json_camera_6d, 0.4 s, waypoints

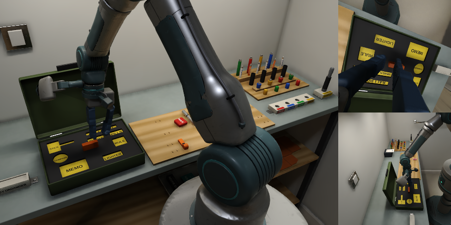R -239 70 938, -6 92 38, -87 14 -47, 23. Base. Camera 1572, 2 -82 -57
{"arm": {"position": [-0.239, 0.070, 0.938], "rotation": [0.484, 0.359, -0.798, -0.873, 0.136, -0.468], "gripper": 0.023}, "base": [0.000, 0.000, 0.000]}

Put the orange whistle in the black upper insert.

{"arm": {"position": [-0.092, 0.055, 0.960], "rotation": [0.449, 0.443, -0.776, -0.889, 0.139, -0.436], "gripper": 0.023}, "base": [0.000, 0.000, 0.000]}
